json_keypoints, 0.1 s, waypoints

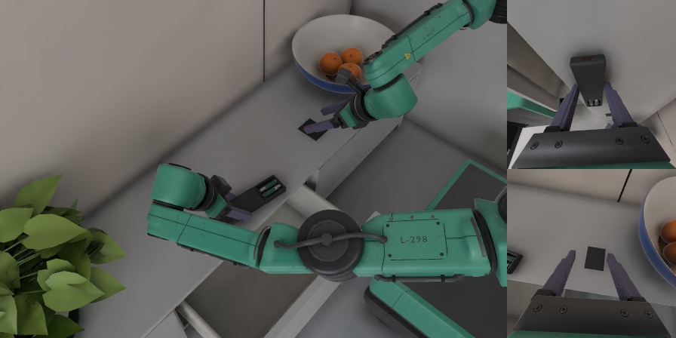R 522 11 318, 68 6 -73, 8 -100 0, 62. L 513 294 281, -9 -52 -85, 99 -17 0, 47. Camera 154 607 1069, 41 -42 -81, -73 -68 -2
{"right": {"points": [441.1, 4.3, 406.1, 519.0, 51.7, 318.1, 525.8, -29.5, 318.1]}, "left": {"points": [523.5, 357.0, 382.9, 545.8, 288.4, 281.3, 479.7, 299.8, 281.3]}}

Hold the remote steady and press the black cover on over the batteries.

{"right": {"points": [440.9, -0.4, 403.3, 524.2, 40.4, 316.9, 524.5, -41.1, 317.3]}, "left": {"points": [524.0, 356.3, 383.2, 540.9, 289.3, 281.0, 484.8, 299.4, 281.0]}}
